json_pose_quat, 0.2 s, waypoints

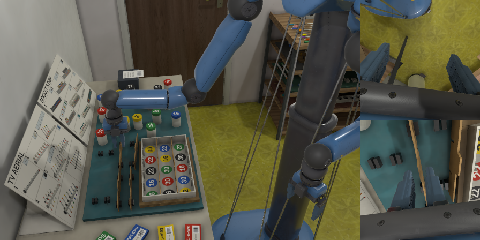R 501 -461 88, 0 0 -100, -87 50 0, 21. L 170 211 117, 0 0 -100, 5 100 0, 94. Base. Camera 885 564 1042, -44 -65 -62, -81 58 -3
{"right": {"position": [0.501, -0.461, 0.088], "rotation": [0.001, -0.501, 0.866, 0.002], "gripper": 0.021}, "left": {"position": [0.170, 0.211, 0.117], "rotation": [0.002, -0.027, -1.000, 0.000], "gripper": 0.094}, "base": [0.000, 0.000, 0.000]}

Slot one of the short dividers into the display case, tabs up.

{"right": {"position": [0.501, -0.461, 0.070], "rotation": [0.001, -0.501, 0.866, 0.001]}, "left": {"position": [0.169, 0.211, 0.117]}}
